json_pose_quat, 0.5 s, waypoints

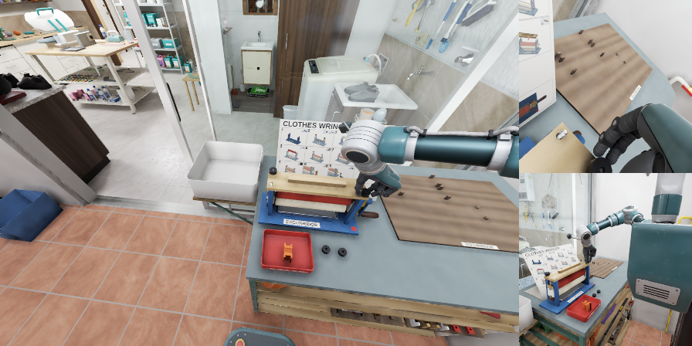R 507 -256 200, 0 1 -100, 25 -97 -1, 26, tips 16 26 125, 24 66 125, 6 67 125, -10 43 56, -22 42 51. Base. Camera 134 8 623, 69 10 -72, 14 -99 0
{"arm": {"position": [0.507, -0.256, 0.200], "rotation": [0.003, -0.992, -0.125, 0.000], "gripper": 0.026, "thumb": [0.016, 0.026, 0.125], "index": [0.024, 0.066, 0.125], "middle": [0.006, 0.067, 0.125], "ring": [-0.010, 0.043, 0.056], "little": [-0.022, 0.042, 0.051]}, "base": [0.000, 0.000, 0.000]}

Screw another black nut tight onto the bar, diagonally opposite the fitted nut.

{"arm": {"position": [0.507, -0.257, 0.201], "rotation": [0.002, -0.781, -0.625, -0.002], "gripper": 0.028, "thumb": [0.015, 0.026, 0.125], "index": [0.024, 0.068, 0.125], "middle": [0.007, 0.068, 0.125], "ring": [-0.010, 0.041, 0.065], "little": [-0.021, 0.040, 0.058]}}
